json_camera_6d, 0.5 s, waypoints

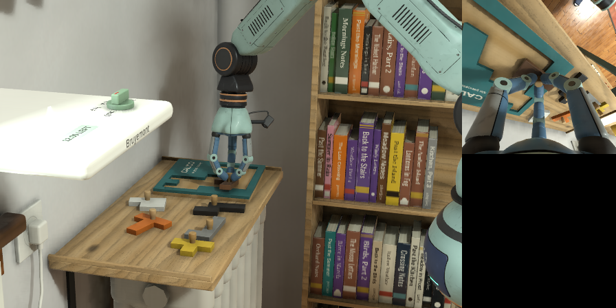R -2 44 1690, -4 99 16, -6 16 -99, 8, tips 0 -12 146, 10 6 146, -11 6 145. Camera 1443, 1 -95 -31
{"arm": {"position": [-0.002, 0.044, 1.690], "rotation": [0.997, 0.052, -0.055, -0.063, 0.159, -0.985], "gripper": 0.008, "thumb": [0.000, -0.012, 0.146], "index": [0.010, 0.006, 0.146], "middle": [-0.011, 0.006, 0.145]}}

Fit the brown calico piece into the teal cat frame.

{"arm": {"position": [-0.001, 0.028, 1.687], "rotation": [0.997, 0.052, -0.055, -0.063, 0.160, -0.985], "gripper": 0.000, "thumb": [0.000, 0.000, 0.139], "index": [-0.006, -0.003, 0.136], "middle": [0.005, -0.003, 0.136]}}
